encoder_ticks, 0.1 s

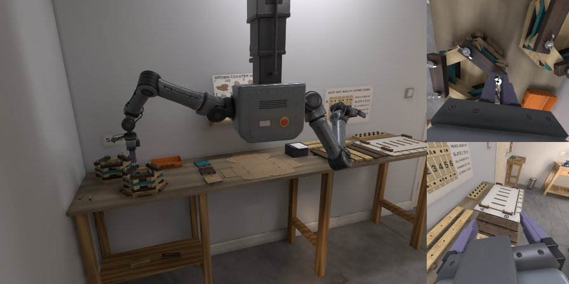R joints -23 18 57 138 4 -75 12, 258 -692 276, 36 -86 -36, -85 -46 25, 94. L joints 26 121 -62 99 -54 23 0, 199 701 141, 0 0 -100, 99 12 0, 15. Torso joints 518. Base. Camera -1219 447 620, 95 -14 -28, -15 -99 -5
1788,2258,2692,3617,2098,1197,2185,94,2347,3426,1337,3170,1434,2307,2046,15,518,0,0,2048

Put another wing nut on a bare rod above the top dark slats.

1788,2258,2692,3617,2098,1197,2185,94,2320,3429,1341,3171,1460,2313,1922,7,518,0,0,2048
